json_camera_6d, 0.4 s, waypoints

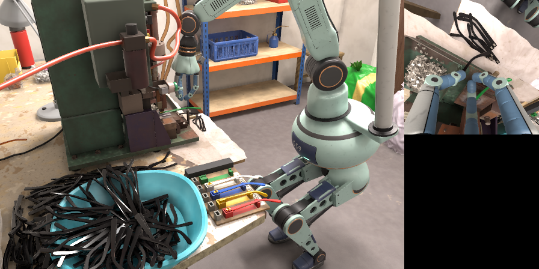R -67 -136 1247, -10 89 45, 40 45 -80, 11, tips 0 -21 146, 9 5 147, -8 5 147. Base. Camera 593, -3 -87 -49
{"arm": {"position": [-0.067, -0.136, 1.247], "rotation": [0.913, -0.095, 0.398, 0.396, 0.451, -0.800], "gripper": 0.011, "thumb": [0.000, -0.021, 0.146], "index": [0.009, 0.005, 0.147], "middle": [-0.008, 0.005, 0.147]}, "base": [0.000, 0.000, 0.000]}

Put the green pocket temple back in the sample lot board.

{"arm": {"position": [-0.057, -0.109, 1.192], "rotation": [0.913, -0.094, 0.397, 0.395, 0.443, -0.804], "gripper": 0.012, "thumb": [0.000, -0.021, 0.146], "index": [0.009, 0.005, 0.147], "middle": [-0.008, 0.005, 0.147]}, "base": [0.000, 0.000, 0.000]}
